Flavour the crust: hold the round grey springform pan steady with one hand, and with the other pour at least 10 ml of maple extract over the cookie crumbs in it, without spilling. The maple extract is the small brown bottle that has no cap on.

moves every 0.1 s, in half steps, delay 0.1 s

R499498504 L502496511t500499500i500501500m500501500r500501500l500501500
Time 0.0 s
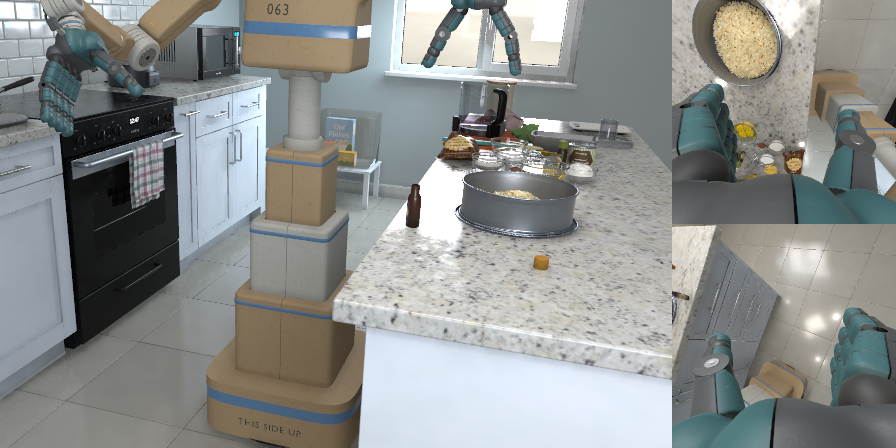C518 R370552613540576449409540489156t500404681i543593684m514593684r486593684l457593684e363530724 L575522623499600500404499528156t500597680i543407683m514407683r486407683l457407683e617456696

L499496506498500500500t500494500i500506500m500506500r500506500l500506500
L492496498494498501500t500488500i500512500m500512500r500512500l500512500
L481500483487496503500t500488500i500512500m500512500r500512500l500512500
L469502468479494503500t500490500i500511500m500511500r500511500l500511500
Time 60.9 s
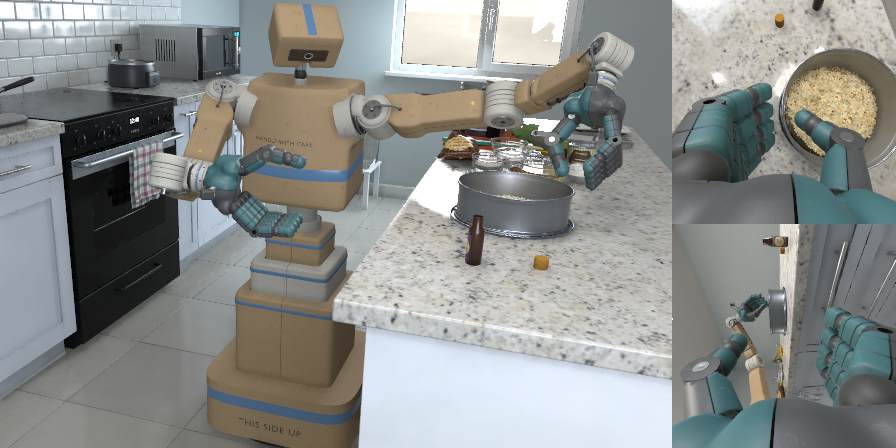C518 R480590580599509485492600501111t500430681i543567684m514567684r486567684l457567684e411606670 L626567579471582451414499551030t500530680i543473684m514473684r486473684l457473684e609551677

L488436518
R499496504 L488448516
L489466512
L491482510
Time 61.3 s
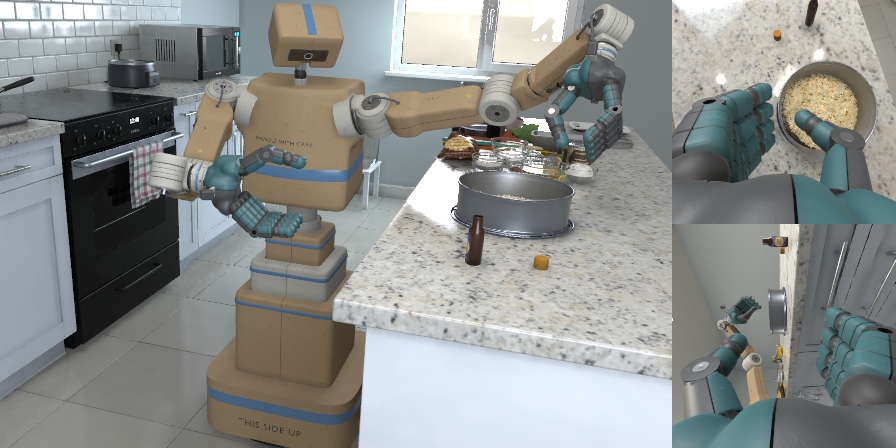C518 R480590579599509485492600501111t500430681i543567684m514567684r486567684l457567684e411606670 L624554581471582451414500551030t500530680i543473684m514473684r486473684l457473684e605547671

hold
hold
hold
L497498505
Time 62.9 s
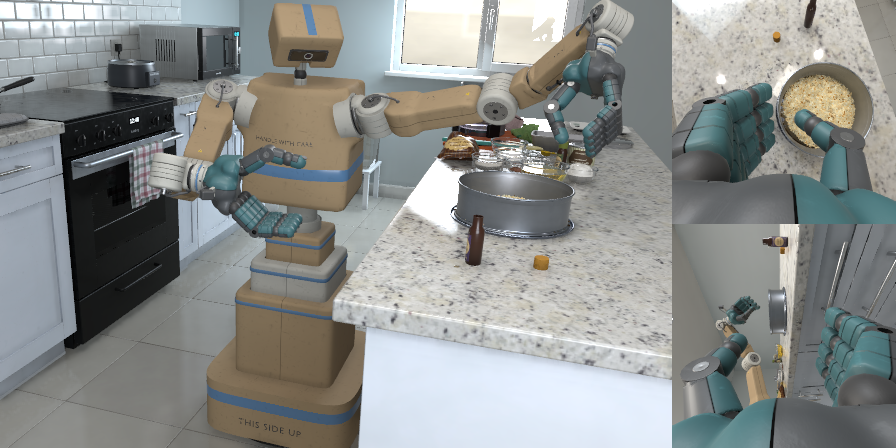C518 R480590579599509485492600501111t500430681i543567684m514567684r486567684l457567684e411606670 L624553581471582451414500551030t500530680i543473684m514473684r486473684l457473684e604546670

hold
hold
hold
hold
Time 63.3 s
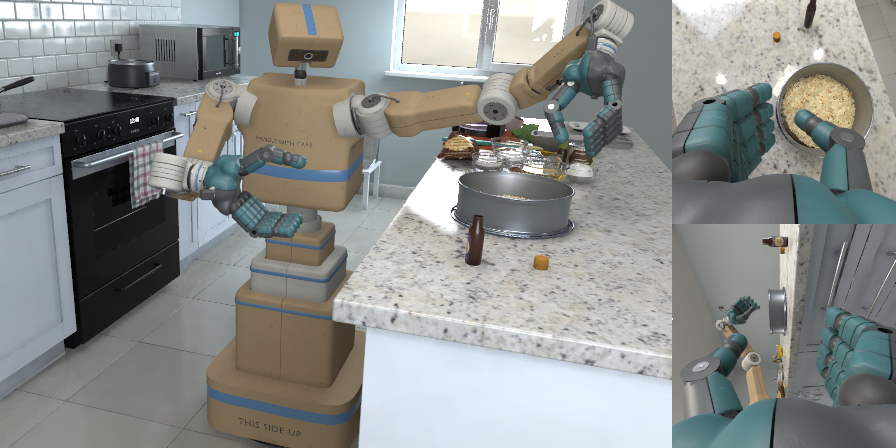C518 R480590579599509485492600501111t500430681i543567684m514567684r486567684l457567684e411606670 L624553581471582451414500551030t500530680i543473684m514473684r486473684l457473684e604546670

hold
hold
hold
hold
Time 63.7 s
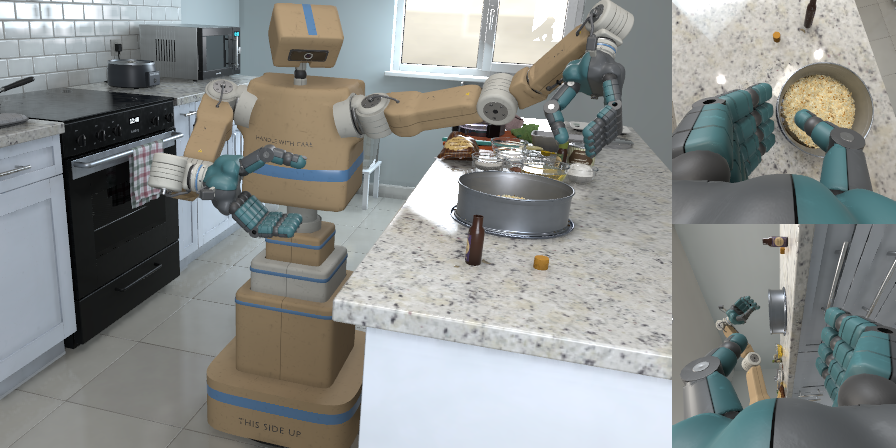C518 R480590579599509485492600501111t500430681i543567684m514567684r486567684l457567684e411606670 L624553581471582451414500551030t500530680i543473684m514473684r486473684l457473684e604546670

done
